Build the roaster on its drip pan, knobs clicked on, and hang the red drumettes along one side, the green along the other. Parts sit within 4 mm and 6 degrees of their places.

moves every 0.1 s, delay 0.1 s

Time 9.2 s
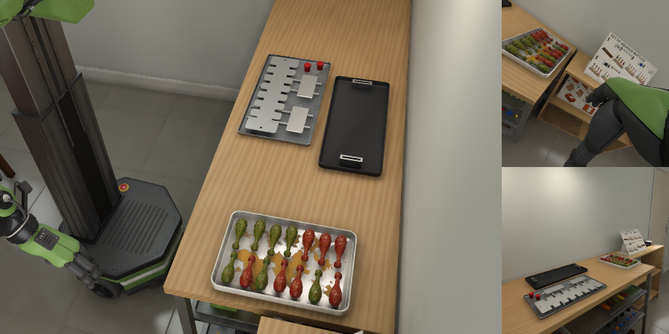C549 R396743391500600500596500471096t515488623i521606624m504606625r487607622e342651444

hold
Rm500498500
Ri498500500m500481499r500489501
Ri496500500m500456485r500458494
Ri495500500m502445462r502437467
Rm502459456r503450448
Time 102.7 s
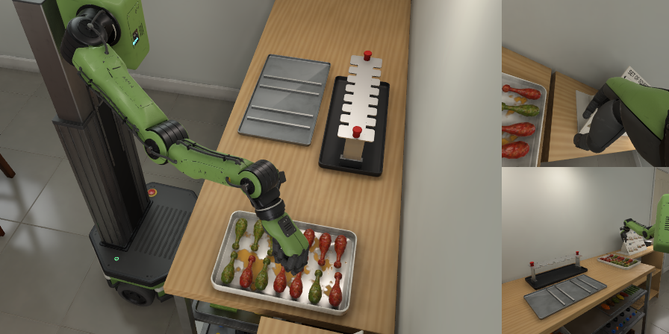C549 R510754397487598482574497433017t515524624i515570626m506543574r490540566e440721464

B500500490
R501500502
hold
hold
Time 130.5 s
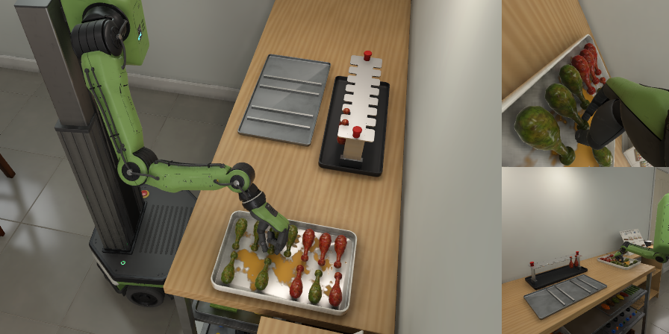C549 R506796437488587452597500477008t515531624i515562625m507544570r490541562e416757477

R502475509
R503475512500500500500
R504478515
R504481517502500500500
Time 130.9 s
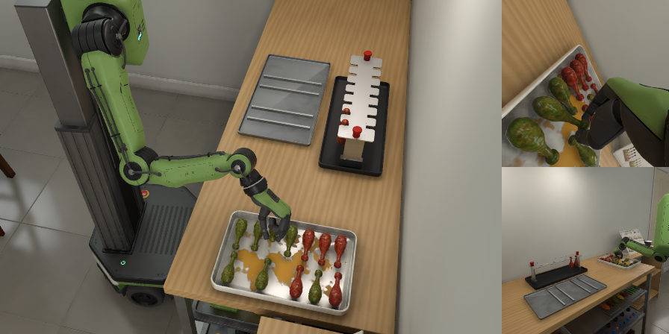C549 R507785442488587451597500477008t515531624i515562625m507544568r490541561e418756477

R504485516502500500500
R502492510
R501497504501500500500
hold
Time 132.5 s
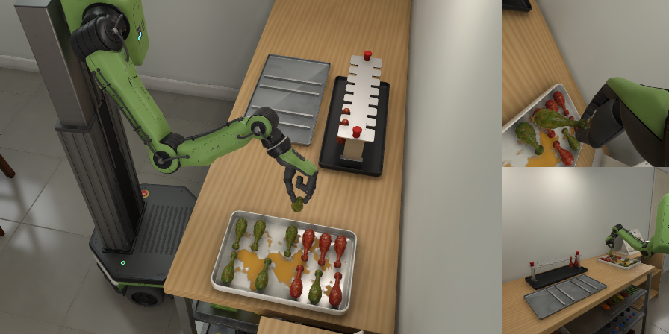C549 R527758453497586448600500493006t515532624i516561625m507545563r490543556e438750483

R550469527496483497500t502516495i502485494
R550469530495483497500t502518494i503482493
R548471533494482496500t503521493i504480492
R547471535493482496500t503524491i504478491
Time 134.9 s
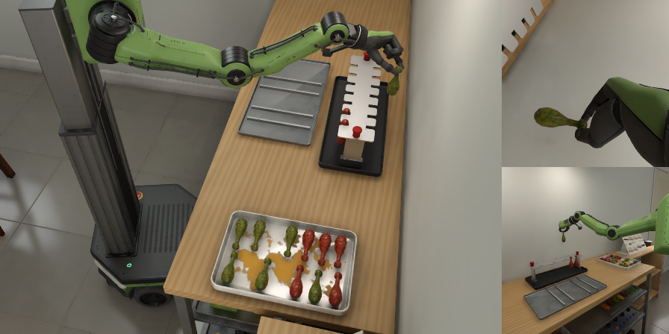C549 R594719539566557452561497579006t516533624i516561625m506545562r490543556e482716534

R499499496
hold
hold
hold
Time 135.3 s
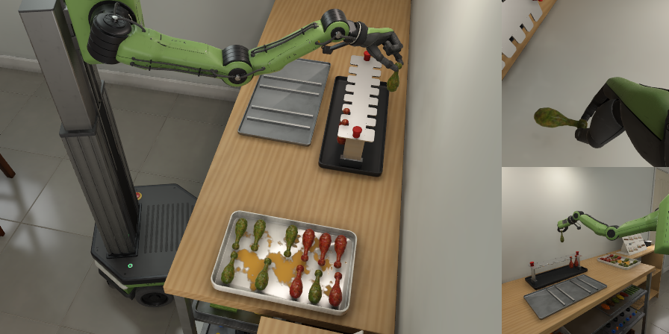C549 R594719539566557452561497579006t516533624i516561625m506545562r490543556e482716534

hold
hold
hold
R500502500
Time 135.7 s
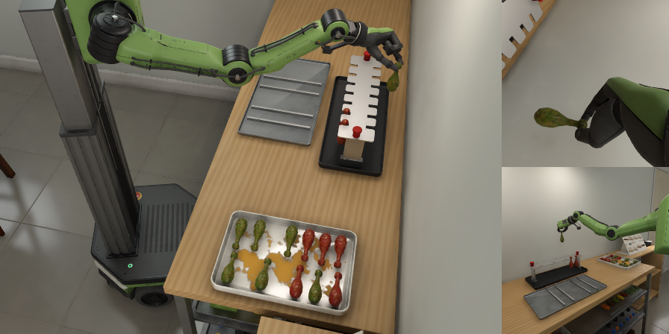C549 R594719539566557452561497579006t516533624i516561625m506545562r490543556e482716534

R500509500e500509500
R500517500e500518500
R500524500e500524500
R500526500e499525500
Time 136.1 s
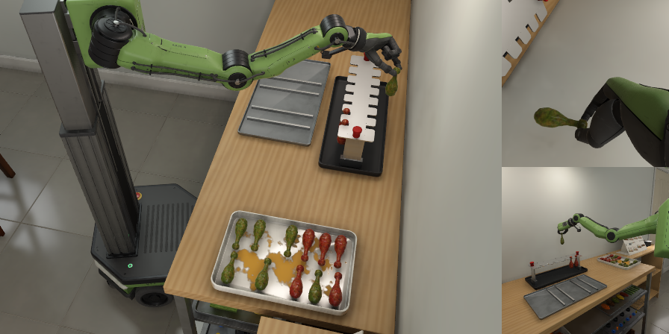C549 R594724539566557452561497579006t516533624i516561625m506545562r490543556e482720534

R500526500e499524500
R500522500e500522500
R499521500e500521500
R499518500e500519500
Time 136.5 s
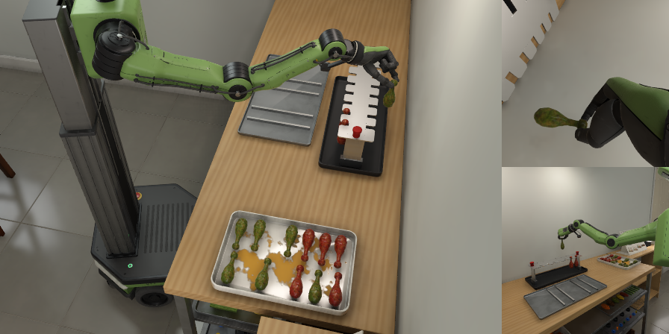C549 R594736539566557452561497579006t516533624i516561625m506545562r490543556e482732534

R500511500e501514500
hold
hold
hold
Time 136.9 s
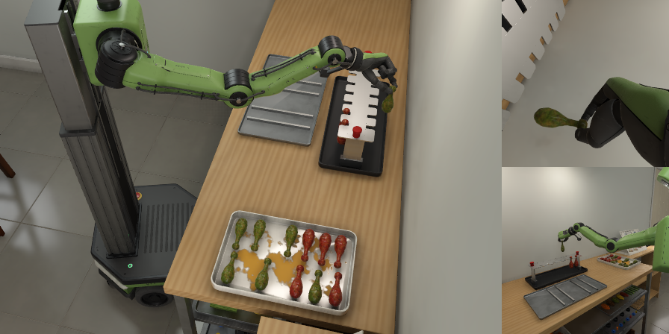C549 R594739539566557452561497579006t516533624i516561625m506545562r490543556e482736534

hold
hold
R501510501
R501520501
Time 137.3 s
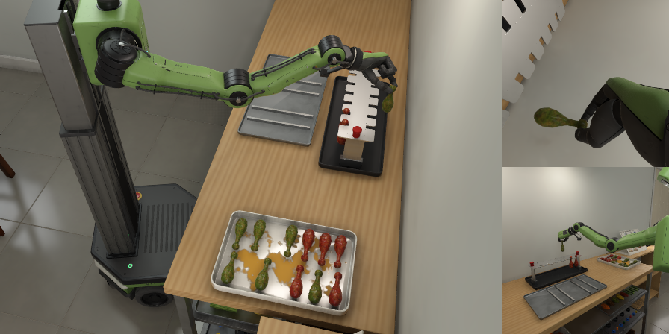C549 R594740539566557452561497579006t516533624i516561625m506545562r490543556e482736534

R500532501
R500539501
R498541502
R494537503
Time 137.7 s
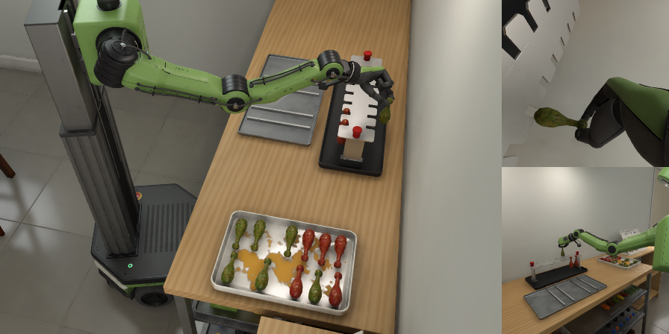C549 R594755539566558452561497579006t516533624i516561625m506545562r490543556e479743534

R489530503500499500500
R486523503
R485513503500499500500
R486505504
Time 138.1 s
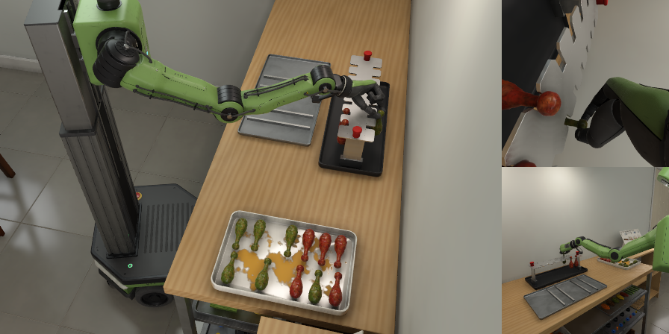C549 R589766540567557453560497580006t516533624i516561625m506545562r490543556e474753534

R487502503500499500500
R489502502t500508497i501491497
R493502501t500503499i500497499
Rt500499500i500501500
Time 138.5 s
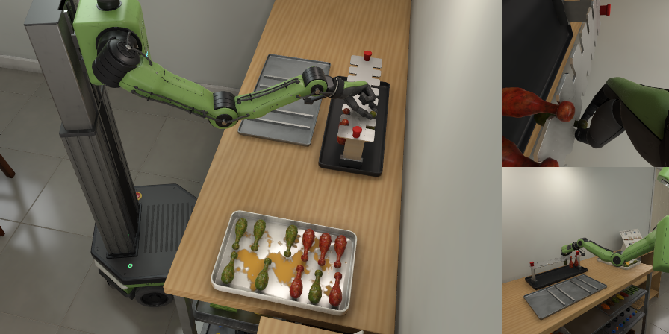C549 R584766542567557453559496581007t516532624i516561625m506545562r490543556e470758535

Rt500498500i500502500
Rt500497500i500503500
Rt500496500i500504500
Rt500494500i500506500m500499505r500498504
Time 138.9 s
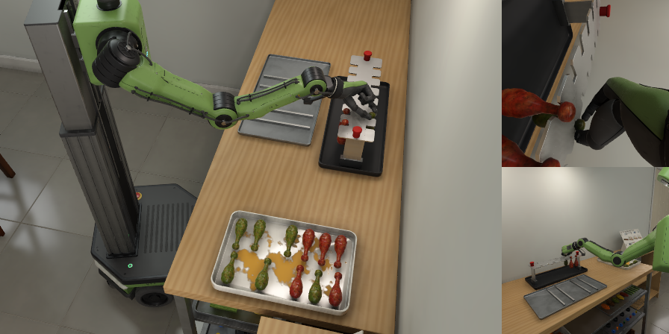C549 R584766542567557453559497581012t516529624i516565625m506545562r490543556e470758535

Rm500499506r500497506
Rt499497500m500501507r500498507
Ri499501500m500500506r500499506
Rm500500502
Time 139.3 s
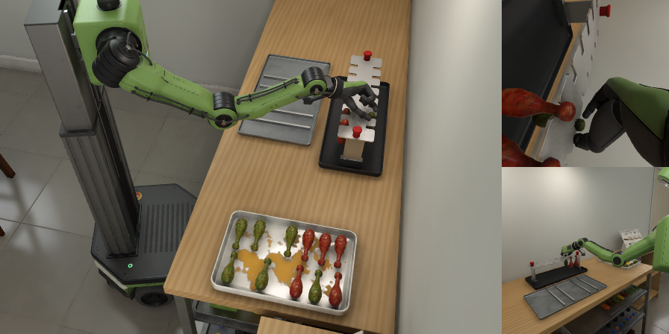C549 R584767541567557453559497581018t515524624i516570625m506545570r490541563e470758535

Rt500499500m500500502r500500503
Rm500500502
Rr500500501
Rm500500502
R500498501m500500502
R500489501
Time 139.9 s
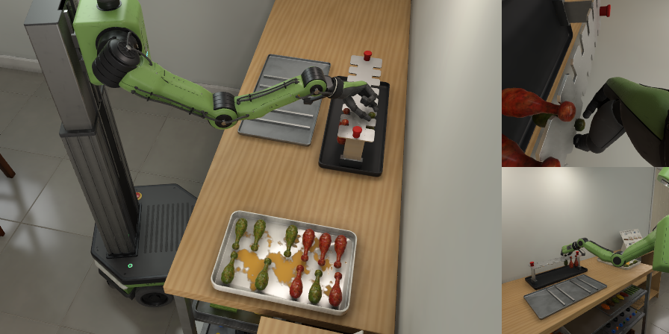C549 R584766541567557453559497581019t515523624i515570625m506544573r490540566e471758535

R500478498i500499500
R499474485502504502500t500505499i501494499m500500499r500500499
R497478468504508505500t500501500i500499500m500500501r500499500
R494490451505512507500t500506499i500494499m500500499r500500499
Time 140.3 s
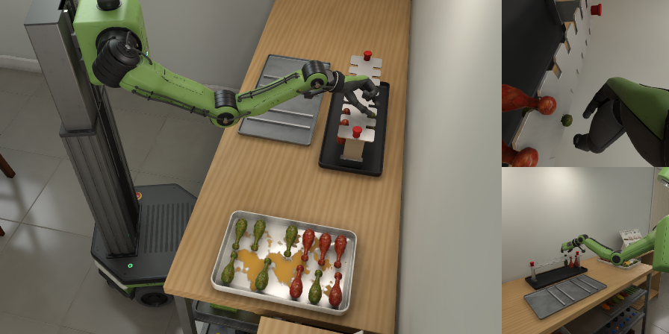C549 R584758537564560452562496578015t515525624i515567625m506544574r490540566e473754532

R491501441506515508500t500498501i500502501m500500501r500500501
R488509437506517507500t500498501
R486512438506518506500
R484514438506518506500
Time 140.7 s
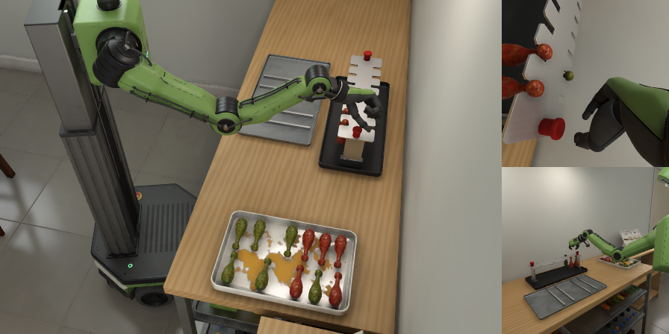C549 R579759513546570445578498562016t515525624i516568626m506543574r490540566e473754518

R482514439505518506500
R480514439505518505500
R478515439505519504500
R477515440504519503500
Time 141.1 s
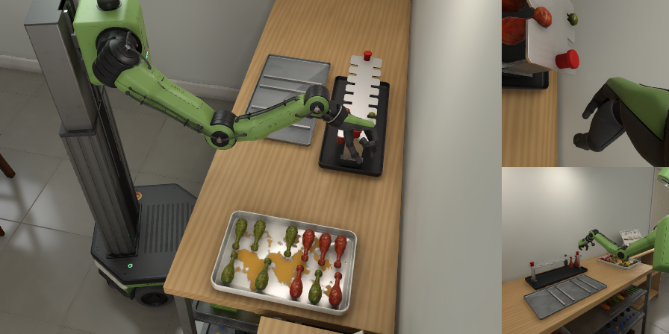C549 R571766487524578442592500538017t515524625i516569626m506543574r490540567e470755505

R475514441504519502500
R473514442503519502500
R472514442503519501500
R470515443503519501500
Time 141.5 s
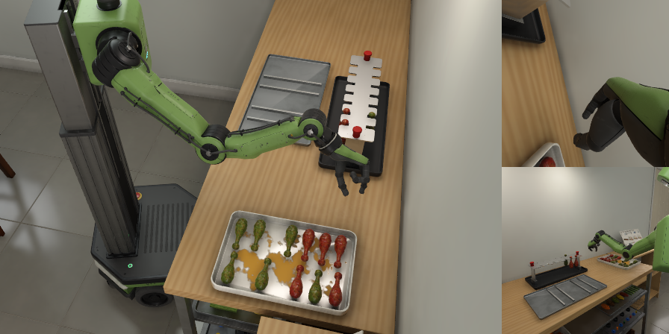C549 R559772462505581442599502511017t515524625i516569626m506543574r490540567e464755491

R469515444502519500500
R469514448502519499500
R471512453502517498500
R477510464501513499500
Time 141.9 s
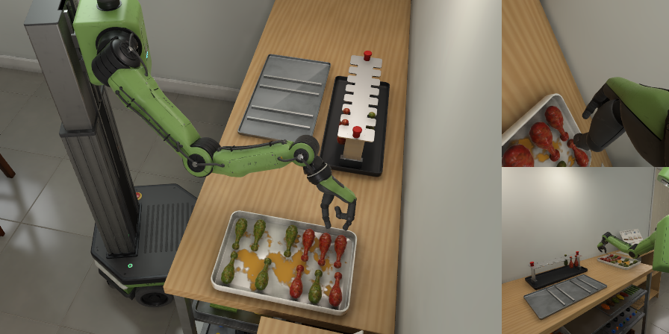C549 R546779439490584446599501483017t515524625i516569626m506543574r490540567e457755480

R483507475500509499500
R491503487500505499500
hold
hold
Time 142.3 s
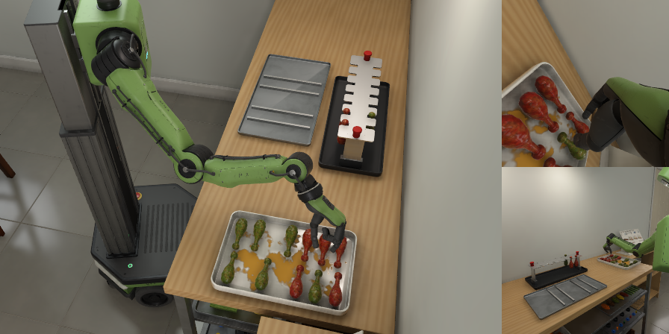C549 R540782429485584448596500471017t515524625i516569626m506543574r490540567e454754477

R499499500
R499501500
R500511500500499501500
R500522501500498501500
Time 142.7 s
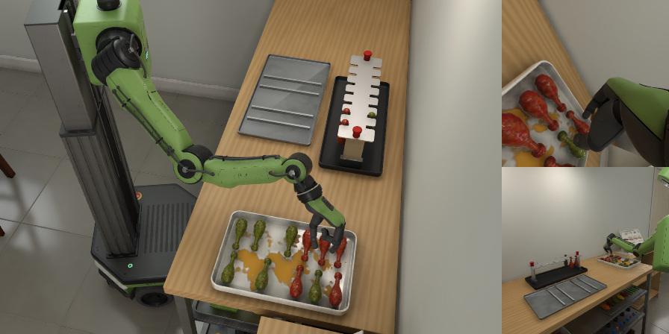C549 R540782429485584448596500472017t515524625i516569626m506543574r490540567e454754477

R500531501500497500500
R499533500
R499528500501498500500
R500519501
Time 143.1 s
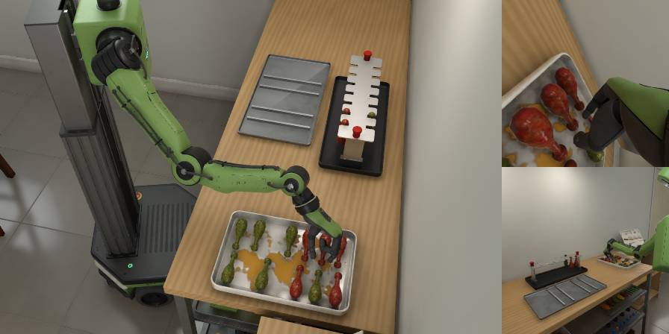C549 R540796429486584448597501475017t515524625i516569626m506543574r490540567e452758479

R500510501
hold
R500500500
Rt500505500i500494500
Rt500506500
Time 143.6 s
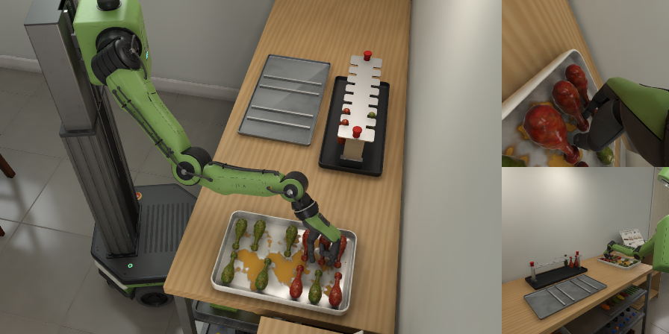C549 R540799429486585448597501476017t515524625i516569626m506543574r490540567e452759479

Rt500506500i500493500
Rt500505500i500493500
Rt500505500i501493500
Rt500504499i500495498m500500499r500500499
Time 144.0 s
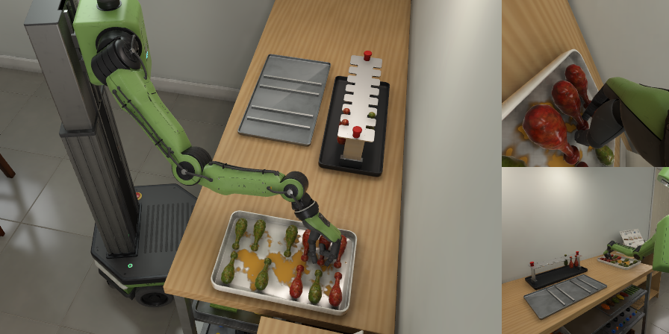C549 R540799429486585448597501476008t515530625i515562626m506544574r490540567e452759479

Rt501505498i501495497m500500497r500500497
Rt500505498
R500499501m500500497r500500497
R500491502t500504499m500500497r500500497
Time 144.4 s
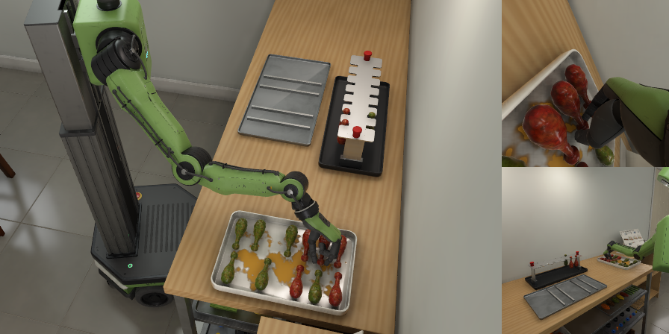C549 R540799429486585448597501476007t515531624i516561625m506544572r490540564e452759479

R501482503
R501476505499501500500
R502476508
R503477511501501500500
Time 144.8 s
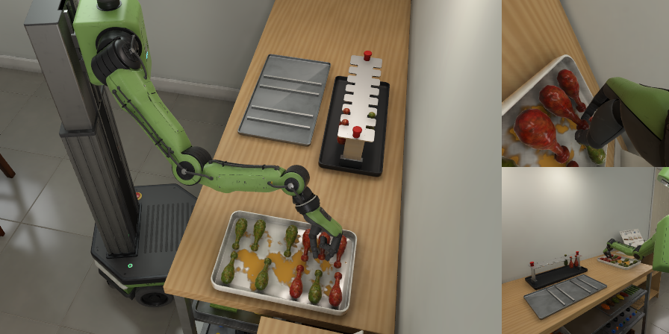C549 R540791431486584448597501475007t515530624i516561625m506544569r490540561e453757478

R504479514
R504481517502500499500
R504483519503500499500
R504486519503500499500
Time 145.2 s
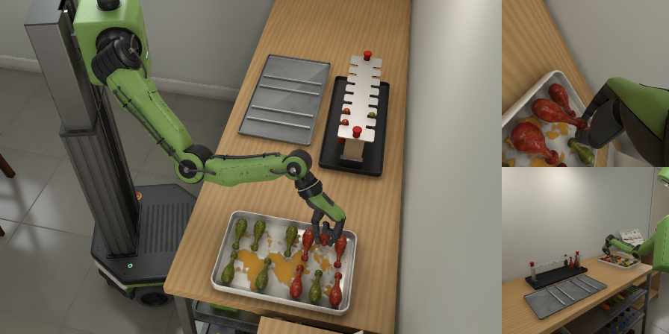C549 R542783437487586450597500475007t515530624i516561625m506544569r490540561e455757480

R504490518503500499500
R503495512502500500500
hold
hold
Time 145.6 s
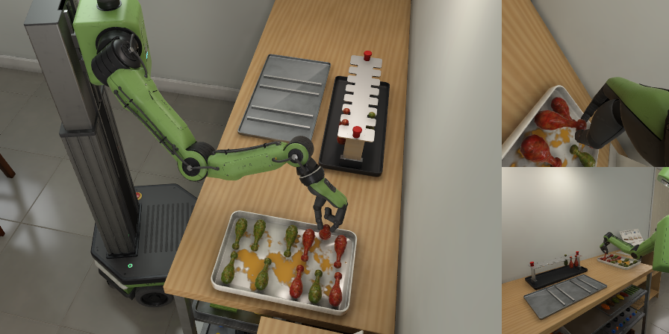C549 R543779444487587453597501475007t515530624i516561625m506544569r490540561e456757482

hold
Rt501507498i501494499m500500499r500501500
R500498500t502516495i502486496r500501499
R501488500500501500500t503525491i504477491m500500497r500501498
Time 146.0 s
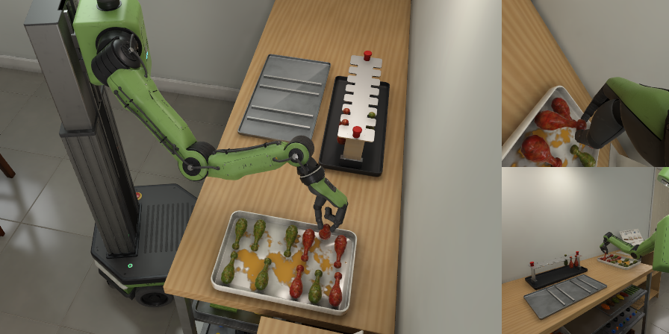C549 R543779444487587453597501475007t515531624i516561625m506544569r490540561e456757482

R502477502500500500500t503527489i504473488m500500497r500501497
R506468514500496501500t503527489m500500497
R510464528500492502500t506526489i497473487m500500497r500501498
R516466543500487503500t509525489i501473487r500501498
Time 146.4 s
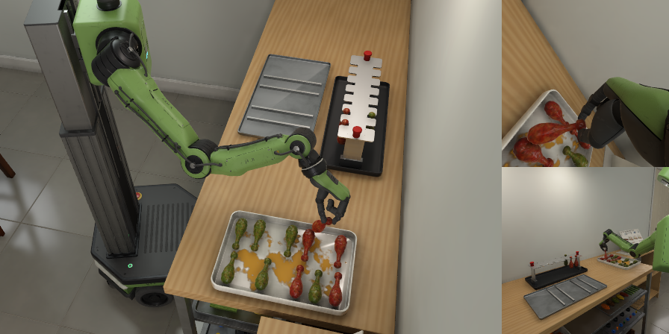C549 R545769447488587453598501478003t511534623i519559625m506544565r490542558e461753484

R519472553501483503500m500501498
R519475558501482503500
R518476559501481502500i505474488
R517476560500481502500
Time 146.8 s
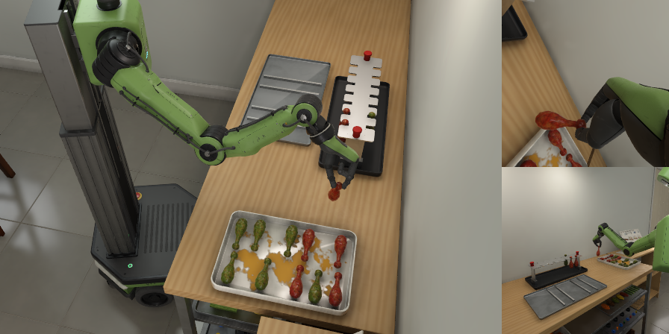C549 R553757470496587451600506502004t518533624i516559625m507545563r490543556e470750496

R515476560500481501500
R513475560500482500500
R511476561500482500500t501526490r500500499
R510476562500482500500
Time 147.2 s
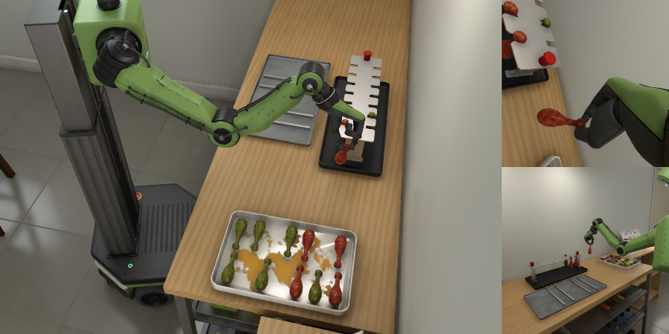C549 R559746495509587451595507530004t518533623i516559625m507545563r490543556e477745511

R508478562500482499500
R507485564500482498500
R504494566500482498500
R502500567499481497500
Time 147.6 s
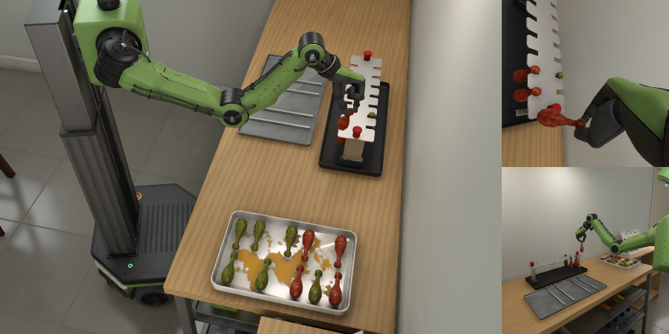C549 R563739522523586455584506554004t518533624i516559625m507545563r490543555e480742526

R501503566499481496500
R499508565500482495500
R496515563500483495500t500526489
R495527558500484495500
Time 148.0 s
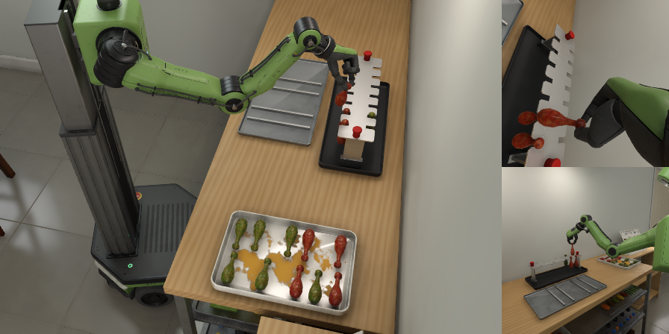C549 R564740546538584461569503573004t518533624i516559625m507545563r490543555e478745538

R495537551500486495500
R496546539500489496500
R499548527500493497500
R509536513500498498500
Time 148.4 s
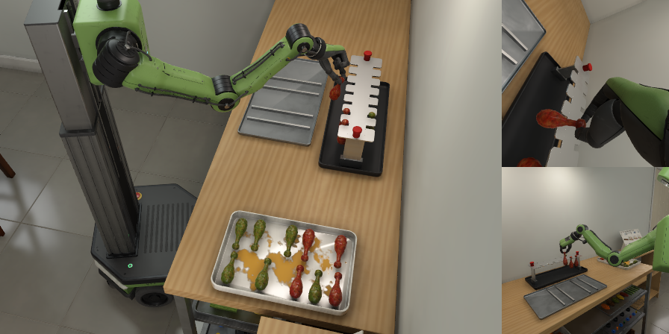C549 R562758569551581470551499586004t517533624i516559625m507545563r490543555e467757550

R519520503500501499500
R522509497500503500500
R517505497500503500500t500520493i504479492
R508501498t500507498i501493498
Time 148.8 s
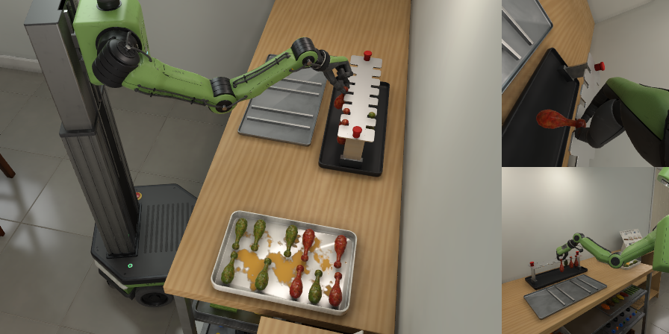C549 R570766570551580470553499585004t517533624i516559625m507545563r490543555e470754549

R502500500t500499500i499501500
Rt501498500i499502500
Rt501497500i499503500
Rt501496500i500503500
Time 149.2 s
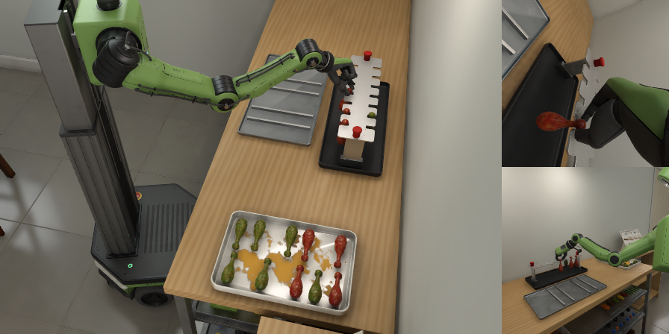C549 R571766570551580469553498585008t516531624i515562626m507545563r490543555e470753549

Rt499492500i499508499m500498503r500498505
Rm500497505r500499505
Rt499496500m500499507r500499505
Ri500501500m500500506r500499506
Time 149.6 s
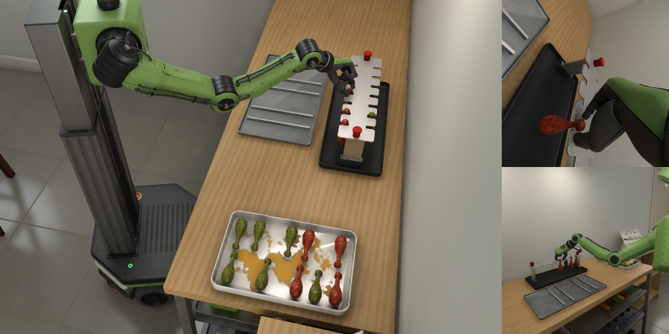C549 R571766570551580469553498585018t516523624i515570625m507542567r490541560e470753549

Rm500501506
Rr500499504
hold
hold
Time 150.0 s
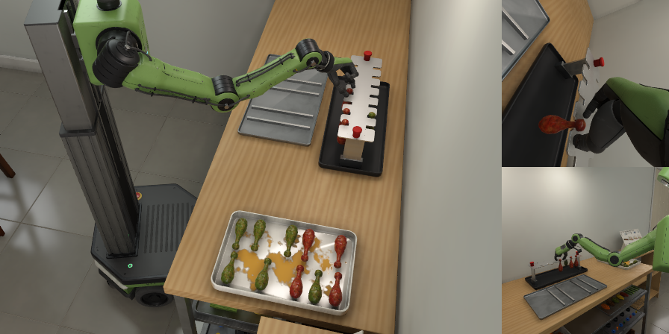C549 R571766570551580469553498585019t516523624i515570625m507543574r490540566e470753549

R500488500
R501476497500501500500t499504500i500497500
R504472483501505501500t500504500
R507477466501509502500t501512497i502488497m500500498r500501498
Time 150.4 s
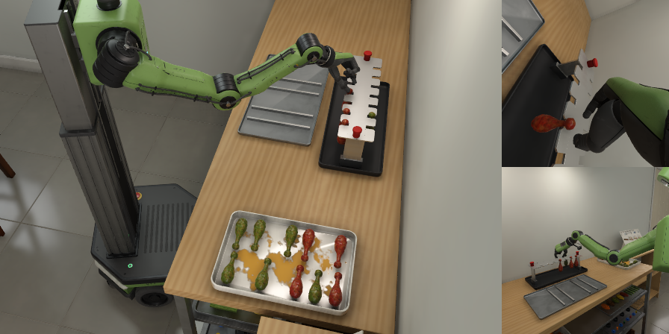C549 R572759567550581468556498583015t515526624i515568625m507543574r490540566e473750548

R510487449501513503500t500502500i500498500m500500501r500501500
R510497438501516503500t500510498i501490498m500500499r500500499
R508502433501517502500t499495501i499505501m500500501r500500501
R506501433501517502500t499496501i499504501
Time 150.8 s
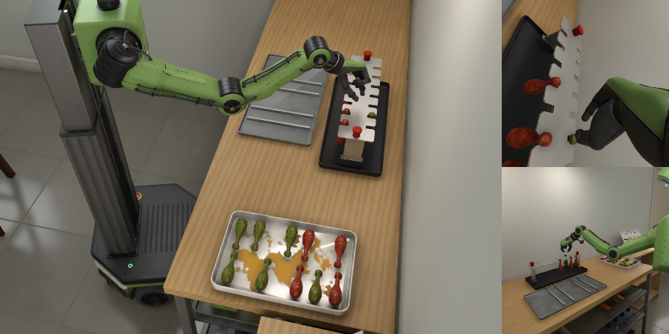C549 R575756543539583460572499569004t516533623i516561624m507543573r490541565e477747535

R503502433501516502500r500500501
R501505433501516501500
R498510433500516500500
R496513433500515500500
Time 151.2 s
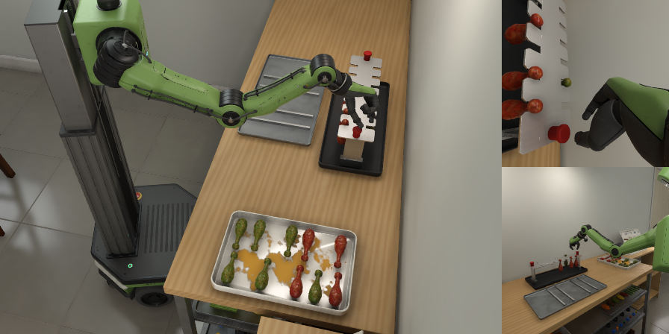C549 R576757517528584454585500552013t515527624i515566625m507543574r490541566e478747524

R493515434500515500500
R491515434500515499500
R489516435500515499500
R488516435499515498500
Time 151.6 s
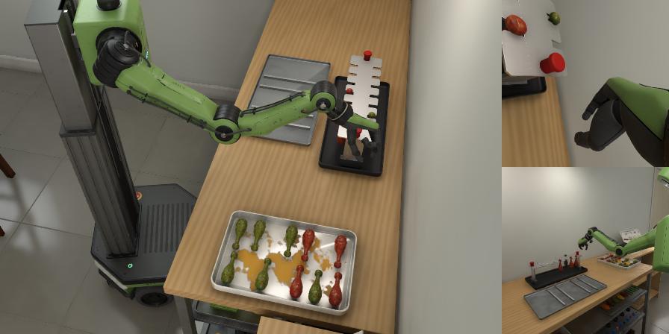C549 R572764489518584449595499531013t515527624i515566625m507543574r490541566e475749510

R485516436499514498500
R483516436499514498500
R481515437499514497500
R480515437499514497500
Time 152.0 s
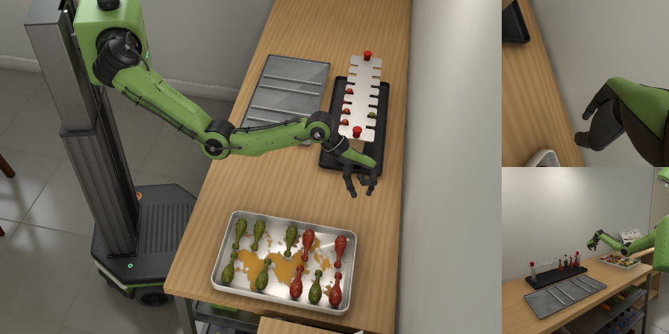C549 R565772458508583445600496508013t515527624i515566625m507543574r490541566e468751493

R478515438498513497500
R477515439498513496500
R476515443499512496500
R476513447499511496500
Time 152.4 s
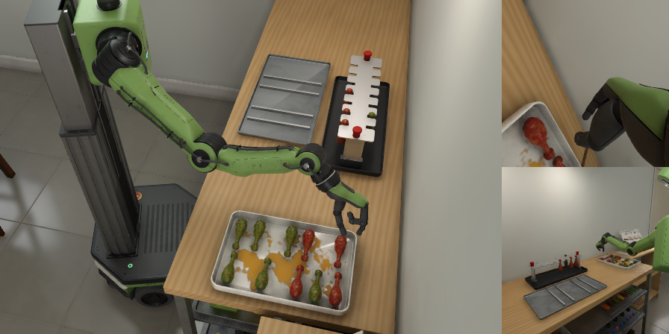C549 R557777435502582443599491491013t515527624i515566625m507543574r490541566e463751484

R480510459499508497500
R486506472499505498500
R492503486499503499500
hold
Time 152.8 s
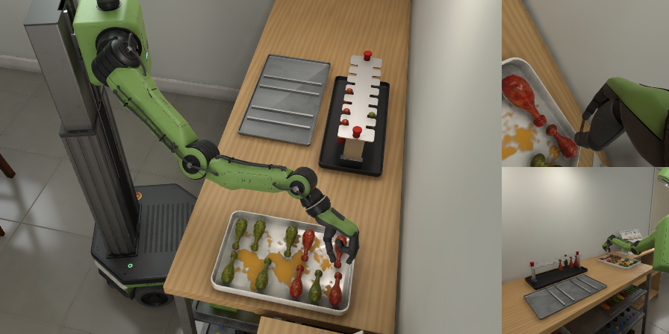C549 R549781419499581442597487480013t515527624i515566625m507543574r490541566e458750477

hold
hold
R500511500501500500500
R501523500
R501532501502499499500
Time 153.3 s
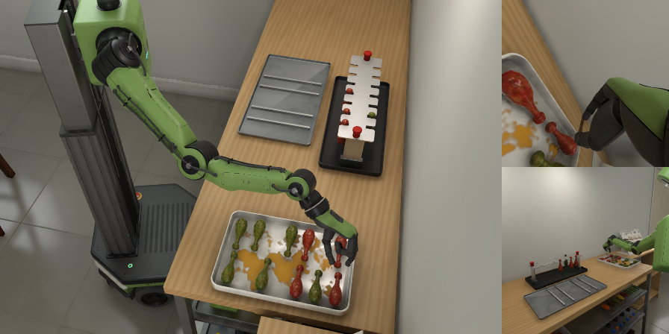C549 R549785419499582442597487480013t515527624i515566625m507543574r490541566e458750477

R501533501502499499500
R500528501
R500519501501499500500
R500510500500499500500
